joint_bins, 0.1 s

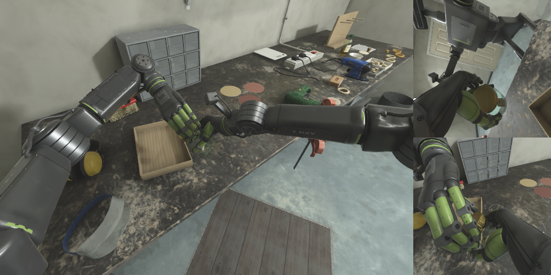R joints 95 21 -104 96 -109 34 -89, 498 108 149, -23 60 -77, 97 22 -13, 67, tips 15 5 124, 21 87 126, 4 87 125, -12 90 121, -28 88 109. L joints 74 30 -57 59 127 -108 -123, 498 133 190, 3 -58 -81, 89 39 -25, 85, tips 15 3 124, 21 -97 126, 4 -97 125, -12 -98 122, -28 -98 106. Torso joints 389. Camera 105 13 560, 70 11 -70, 15 -99 0

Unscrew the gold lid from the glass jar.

128 128 128 128 128 128 128 138 128 128 128 128 128 128 128 128 128 128 128 128 128 128 128 128 128 128 128 128 127 128 222 128 126 128 128 129 128 128 130 128 128 130 128 128 128 128 128
